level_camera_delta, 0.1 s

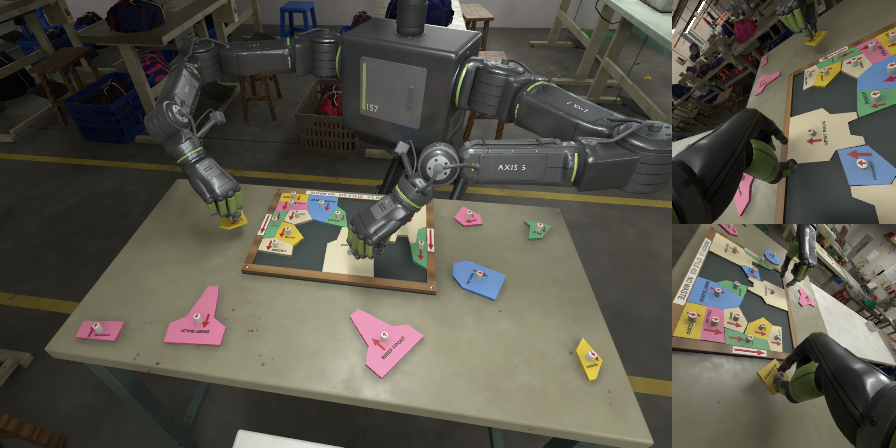R -247 539 611, 1 100 -2, 79 -2 -61, 1, tips 15 34 124, 16 57 126, 7 45 64, -10 42 57, -22 41 52. L 46 549 501, -4 100 -1, 96 4 28, 14, tips 15 -26 125, 15 -68 126, 6 -43 72, -10 -40 66, -22 -39 58. Base. Camera 608, -2 69 73, 100 3 0

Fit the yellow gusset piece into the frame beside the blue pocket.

R541498498500483499499t501507498i501493498m500500500r500500500l500500500 L557499466500509500500t500500500i500500500m500500501l501500501 B500500500
